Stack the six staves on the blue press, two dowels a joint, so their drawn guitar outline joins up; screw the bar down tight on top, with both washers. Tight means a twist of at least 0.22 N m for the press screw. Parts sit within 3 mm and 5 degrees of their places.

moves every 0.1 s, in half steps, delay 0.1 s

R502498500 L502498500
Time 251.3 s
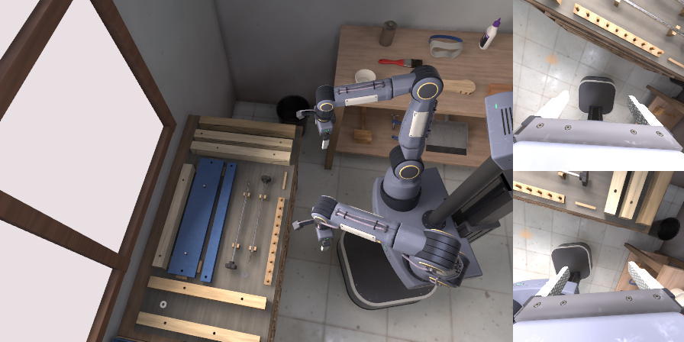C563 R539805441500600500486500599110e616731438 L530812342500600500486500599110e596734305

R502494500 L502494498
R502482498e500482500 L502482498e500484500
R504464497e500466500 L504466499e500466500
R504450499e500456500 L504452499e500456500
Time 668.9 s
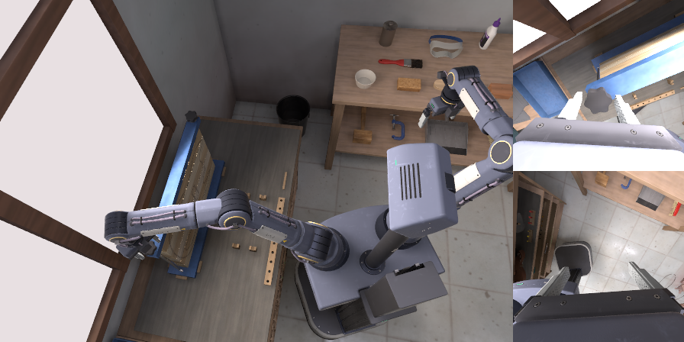C563 R641782435500600500597500526110e647709358 L387777323500600500566500575061e464727335

L502456498
L502466498
L502480498
hold
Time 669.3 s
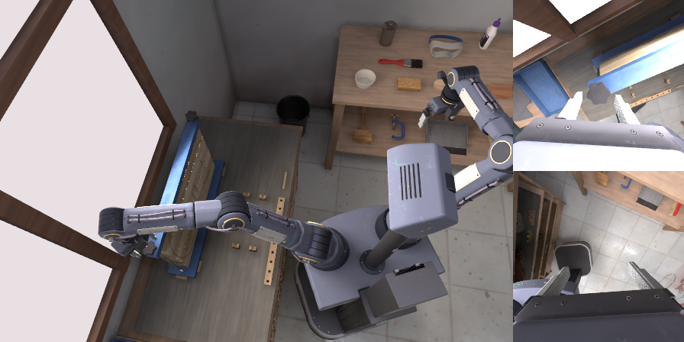C563 R641782435500600500597500526110e647709358 L387769323500600500566500575061e463728334

hold
L504498499
hold
B503499500
B511496499
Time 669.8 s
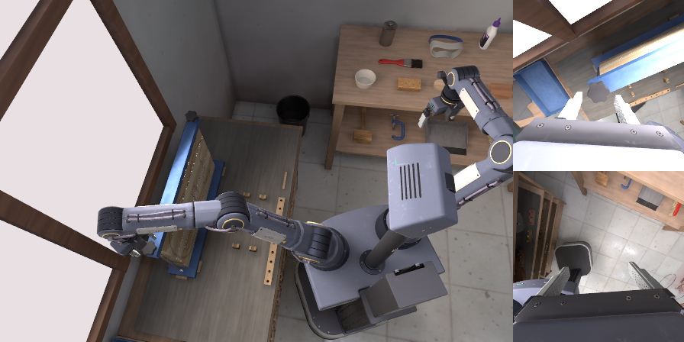C563 R641782435500600500597500526110e647709358 L387768323500600500566500575061e462728333

B522491497
B534486496
B544482495
B552479494
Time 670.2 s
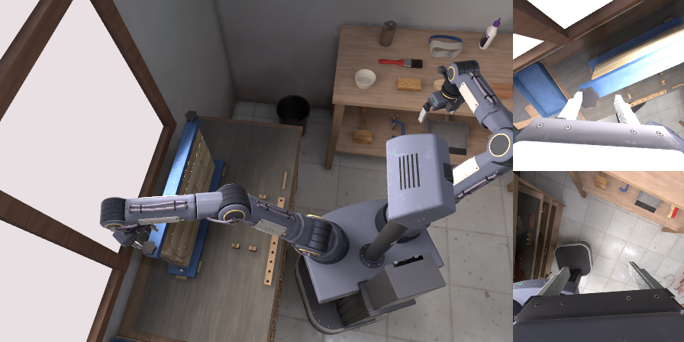C563 R643782442500600500597500525110e648709367 L388768332500600500566500575061e464728343

B558477493
B561475492
B561475492
B560476493
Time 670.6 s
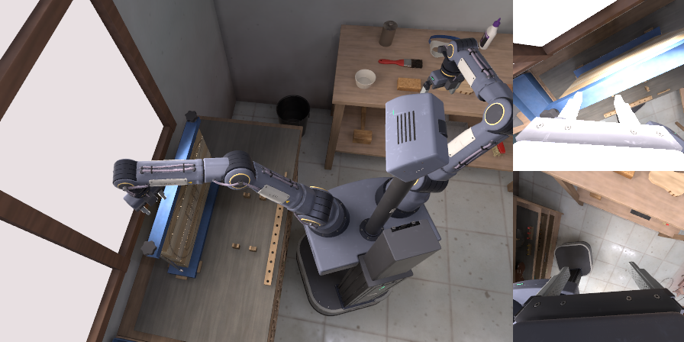C563 R648782467500600500597500523110e652709390 L392768362500600500568500573061e467728370

B554479494
B547481494
B537484495
B528488497
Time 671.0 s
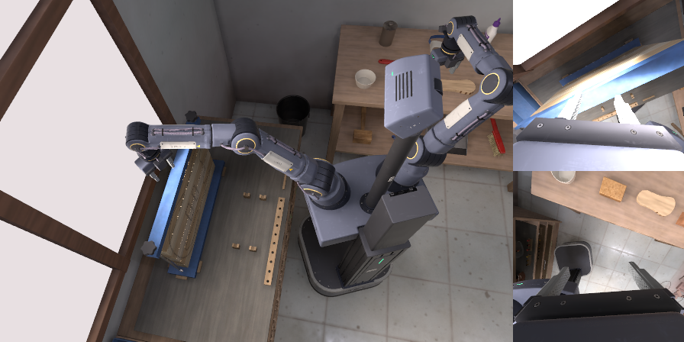C563 R654783491500600500598500521110e657709413 L396768391500600500569500572061e471728397

B517494498
hold
hold
hold
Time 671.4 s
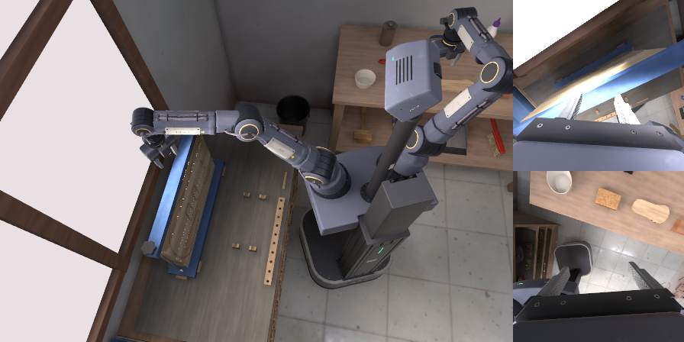C563 R657783499500600500598500520110e659709421 L397768400500600500570500572061e473728406

hold
hold
R502500500 L507498515500494500505
L512498530500488500500
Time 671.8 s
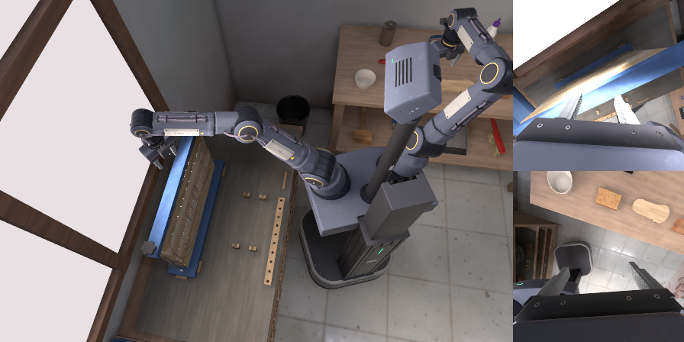C563 R656782498500600500598500520110e658709421 L397768400500600500570500572061e473728406

L521500559500480500500
L528502584500472500500
L533500600500466500497
L533500604500466500500
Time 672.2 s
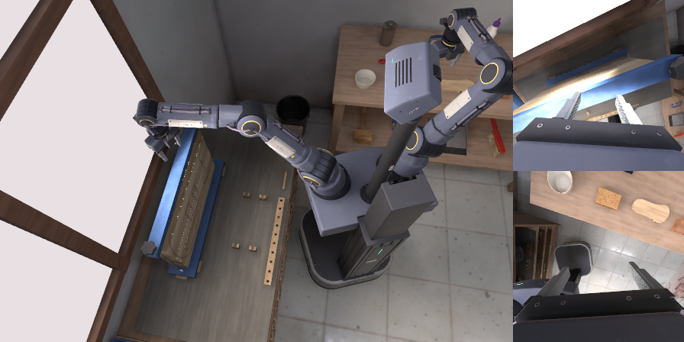C563 R656782498500600500598500520110e658709421 L401769412500600500559500581066e477725411

L534502608500464500500
L532502604500464500500
L532502604500464500500
L531506600500466500500
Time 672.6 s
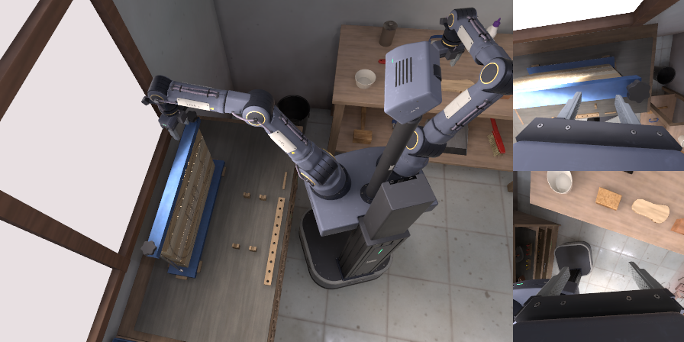C563 R656782498500600500598500520110e658709421 L407769434500600500536500593062e483722418

L526518576502474500500
L517532550502482500500
L508534523
L503530506
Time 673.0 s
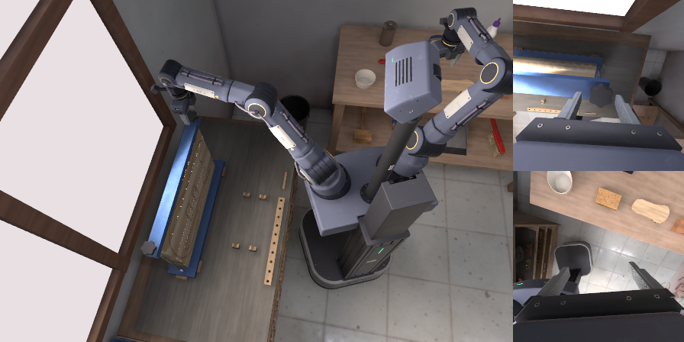C563 R657782498500600500598500520110e658709421 L412773451500600500517500599062e485723424

L502518498
hold
hold
hold
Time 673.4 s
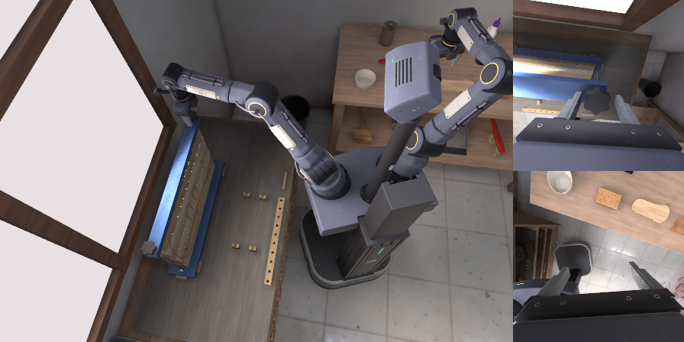C563 R657782498500600500598500520110e658709421 L412778452500600500517500599062e486723425

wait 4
L502498498500458500500
L502498498500416500500
L502498500500398500500e508504521
L504498499500394500500
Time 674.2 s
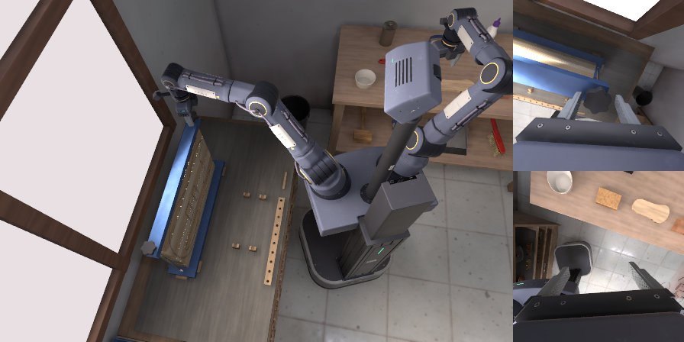C563 R657782498500600500598500520110e658709421 L412777452500600500488500599062e486723426

L504498497500396500500
L502500498500394500500
L502500498500394500500
L502498498500394500500
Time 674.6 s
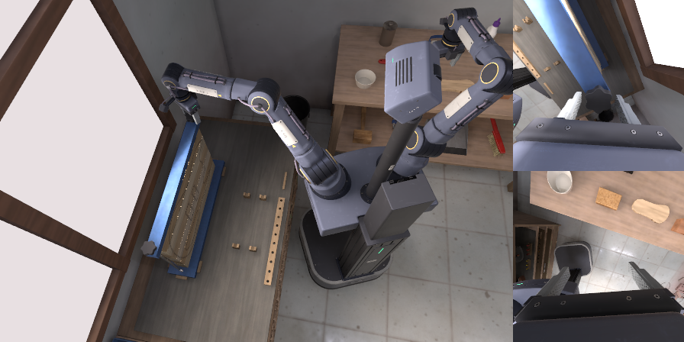C563 R657782498500600500598500520110e658709421 L412777452500600500423500563062e487724429

L502498498500394500500
L502498498500400500500
L502498498500416500500
L502498498500440500500
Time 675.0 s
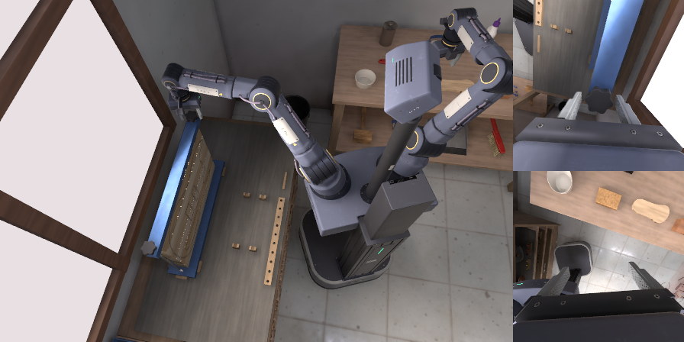C563 R657782498500600500598500520110e658709421 L412778452500600500400500492062e488725432

L502498498500468500500
L502498500500490500500
hold
L502498498500500500460
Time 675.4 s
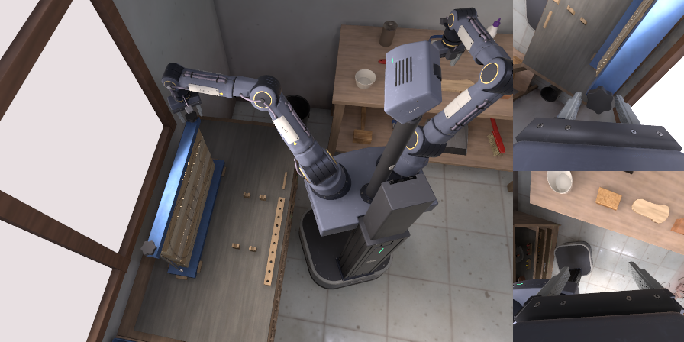C563 R657782498500600500598500520110e658709421 L413777452500600500406500465062e488725434

L501498496500500500460
L502498498500500500460
L502500498
L502500498500500500460
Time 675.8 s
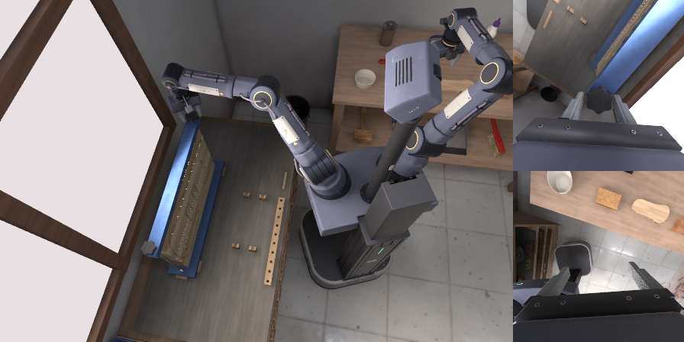C563 R657782498500600500598500520110e658709421 L412777452500600500406500465048e488726434

L504498499500500500460
L504500499500508500490
L504500499500546500490e500500500
L504500499500588500490
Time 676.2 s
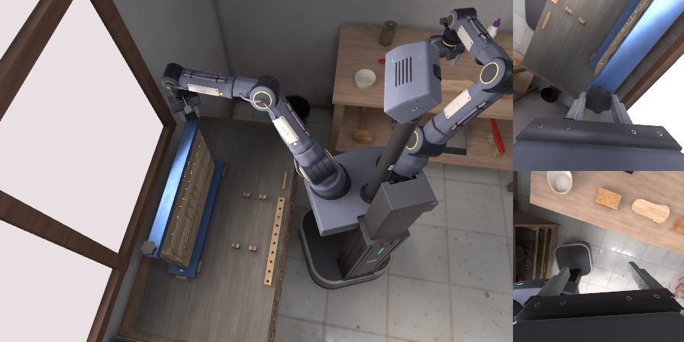C563 R656782498500600500598500520110e658709421 L412777452500600500405500470045e488726433

L504500499500612500500
L504500499500618500500
L504500499500616500500
L502500500500616500500
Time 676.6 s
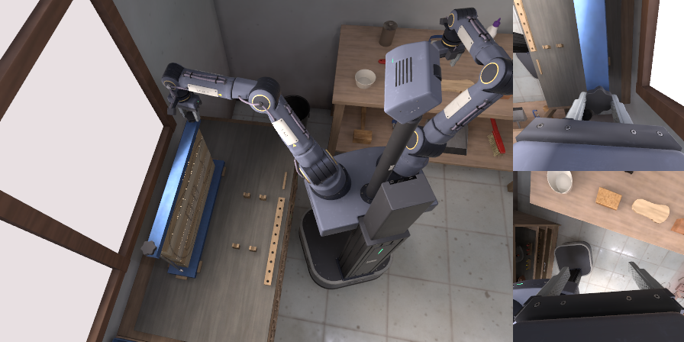C563 R657782498500600500598500520110e658709421 L412777452500600500411500546045e488724431

L502500500500616500500
L502500500500616500500
L502500500500616500500
L502500502500616500500
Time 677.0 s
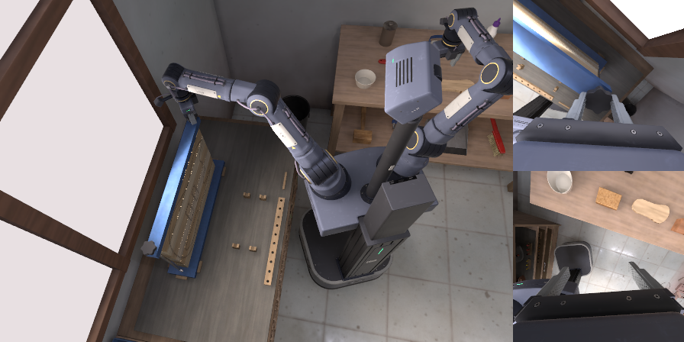C563 R657782498500600500598500520110e658709421 L412778451500600500474500596044e487723427

L500500502500618498500e495502493
L500500502500618498500
L500500502500618498500
L501500504500614498500
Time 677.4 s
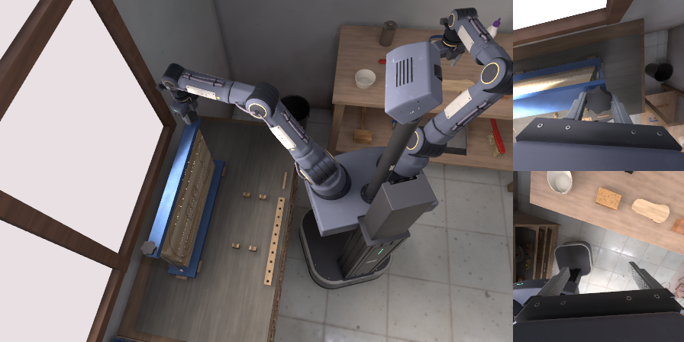C563 R657782498500600500598500520110e658709421 L412778451499600500554501584045e486722424

L501500504500608498500
L503500504500594498500
L503500504500558498500
hold
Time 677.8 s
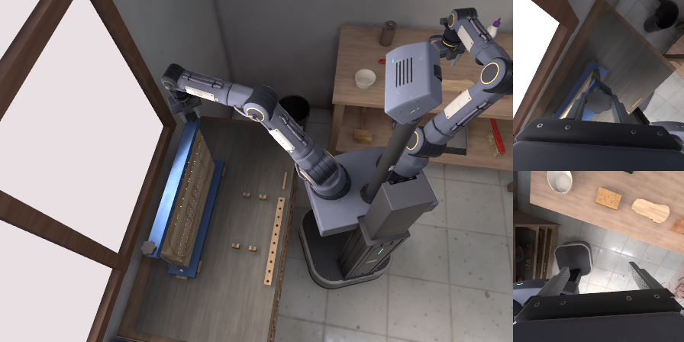C563 R657782498500600500598500520110e658709421 L412778451499600500596501529045e485722421

hold
hold
L503500506500548498500
L503500506500586498500
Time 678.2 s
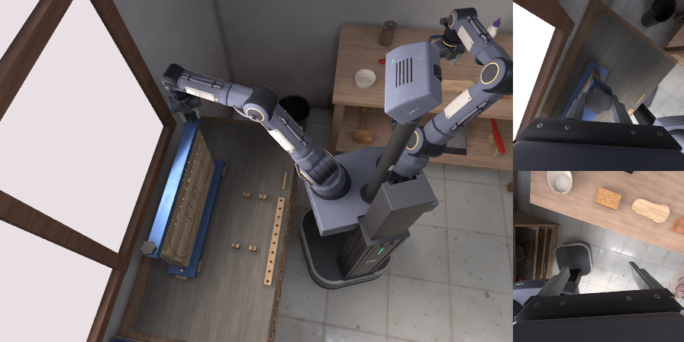C563 R657782498500600500598500520110e658709421 L412778451499600500597501524044e484722420

L503500506500570498500
L503500506500530498500
R502500500
hold
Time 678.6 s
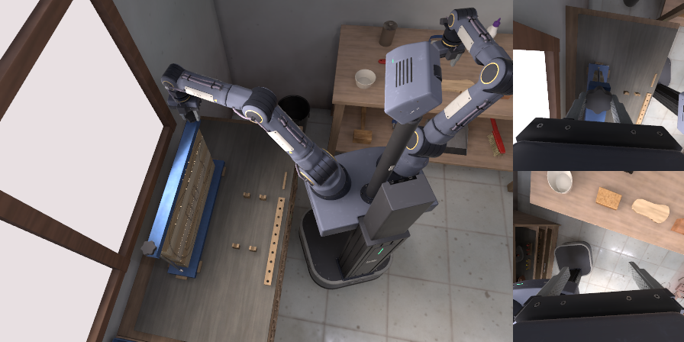C563 R657782498500600500598500520110e658709421 L412778451499600500599501485044e484722419

L505500505500510498500
L505500505500548498500
L505500505500582498500
L505500505500566498500
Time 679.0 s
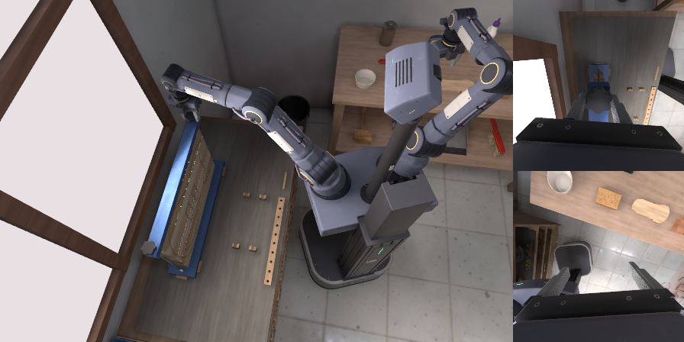C563 R656782498500600500598500520110e658709421 L412778451499600500593501464044e484722419

L505500505500530498500
hold
hold
L505500505500506500522
hold
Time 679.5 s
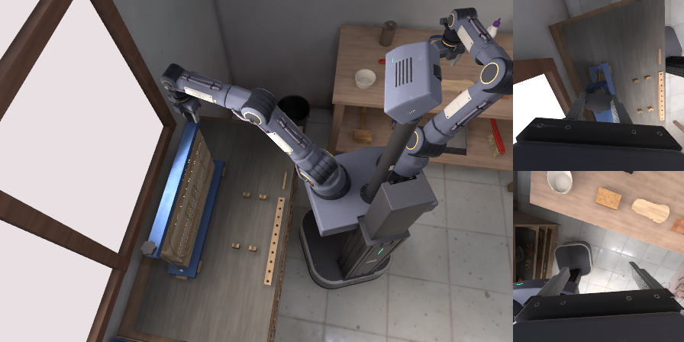C563 R656782498500600500598500520110e658709421 L412778451499600500585500448045e483722418

hold
hold
L502498498500504500500
hold
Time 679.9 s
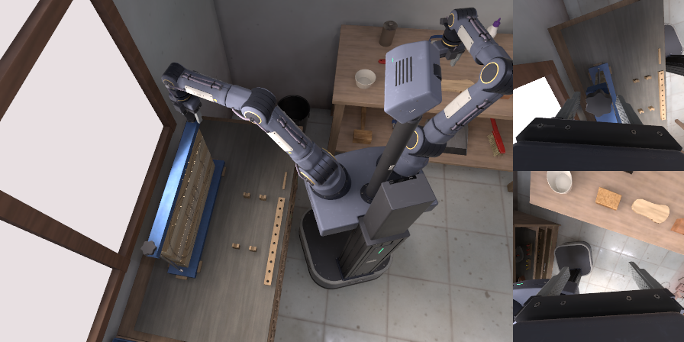C563 R657782498500600500598500520110e658709421 L412778452500600500584500446067e483722418

L501494496
L502482498
L506464497
L519442494
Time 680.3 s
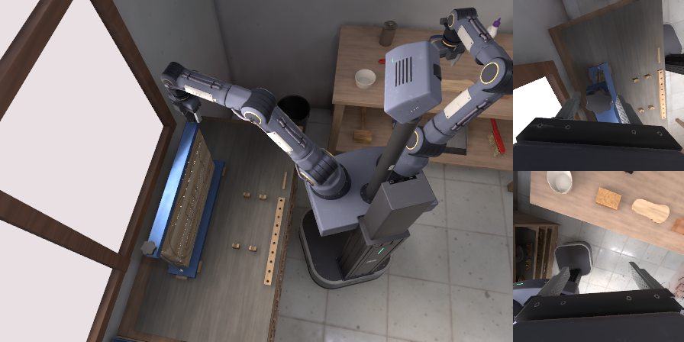C563 R657782498500600500598500520110e658709421 L412776452500600500583500445067e483722418

L539428491
L570442485
L596464480
L607478476
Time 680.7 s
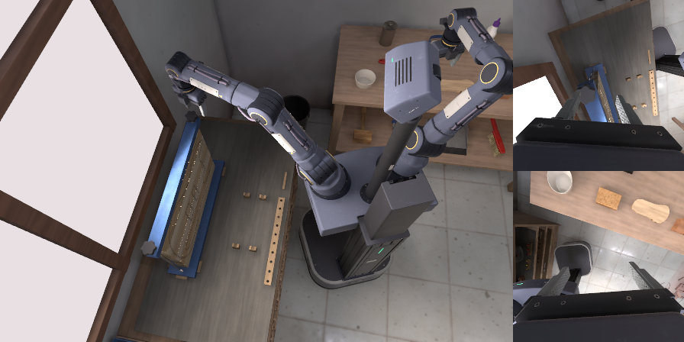C563 R656782498500600500598500520110e658709421 L423764450499600500584500445067e489717413

L609482476
L608482478
L600484479
L578486483
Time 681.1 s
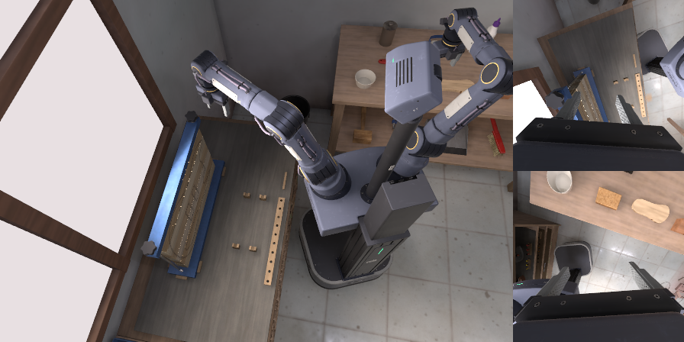C563 R657782498500600500598500520110e658709421 L445760446499600500584501445067e502709395

L551492489
L525496493
hold
hold
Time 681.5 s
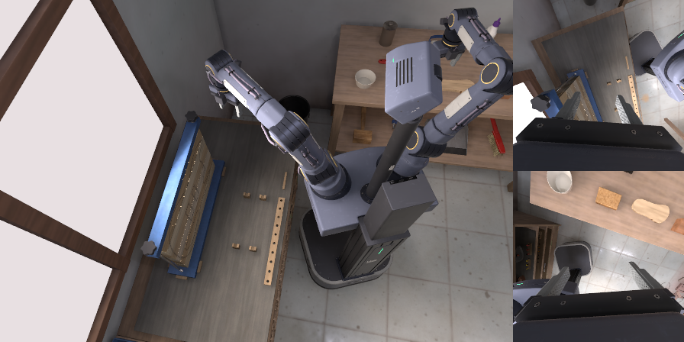C563 R657782498500600500598500520110e658709421 L454759444499600500584501445067e505709385

hold
hold
hold
hold
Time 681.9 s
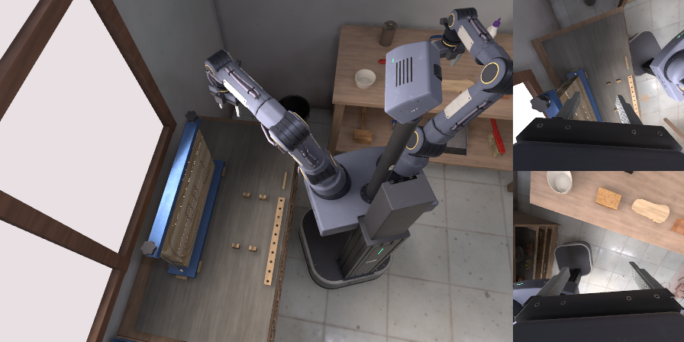C563 R657782498500600500598500520110e658709421 L454759444500600500584500445067e505709385

hold
hold
hold
hold
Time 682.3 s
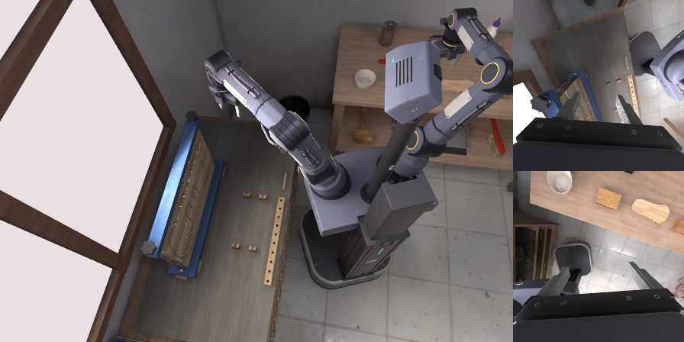C563 R657782498500600500598500520110e658709421 L454759444500600500584500445067e505709385

done
